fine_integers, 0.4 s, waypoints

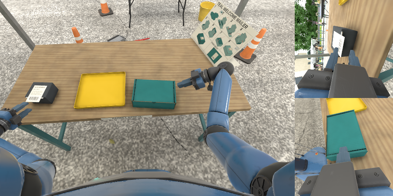R 583 -180 937, 5 81 -59, 100 -7 0, 0. L 470 642 891, 90 -13 -42, -43 1 -90, 32. Base. Head 0 57. Camera 100 0 1561, 54 0 -84, 0 -100 0
58301,-18035,93732,-17193,-16083,-8741,0,47046,64226,89113,-14758,16263,-10780,3200,0,0,0,-13,10015

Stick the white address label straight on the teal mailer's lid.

58263,-18039,93571,-17184,-16083,-8737,14,50865,63926,88232,-14761,16259,-10784,3200,18,2,-1,-9,10013
